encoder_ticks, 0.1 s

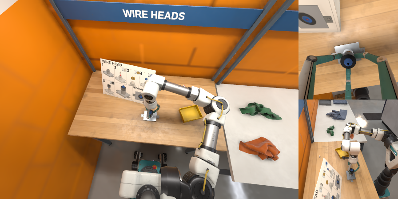R joints 101 23 -84 101 -83 97 30, 452 23 77, -1 0 -100, -67 -74 1, 39, tips 0 -26 198, 22 14 199, -23 14 199. Torso joints 279. Base. Head 5 62. Camera 127 0 904, 46 4 -89, 9 -100 0
3195,2314,1093,3200,1098,3155,2394,39,0,-26,198,22,14,199,-23,14,199,279,0,0,2048,2104,2754

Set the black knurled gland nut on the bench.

3181,2315,1112,3203,1090,3168,1992,25,0,-6,192,-3,-3,189,3,-1,189,279,0,0,2048,2104,2754
